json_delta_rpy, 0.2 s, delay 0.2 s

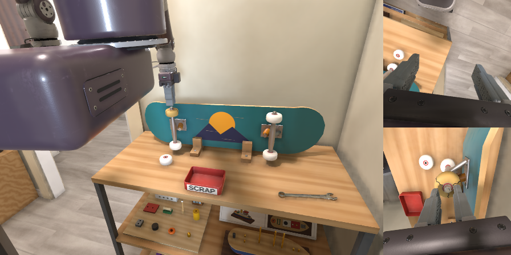R 568 -119 247, -1 0 -100, 100 -4 -1, 25. L 328 150 351, 0 0 -100, 0 100 0, 94. Base. Camera -231 -328 495, 90 15 -41, 13 -99 -6

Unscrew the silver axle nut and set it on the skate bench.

{"right": {"position": {"x": -0.3, "y": 0.0, "z": -4.0}}}
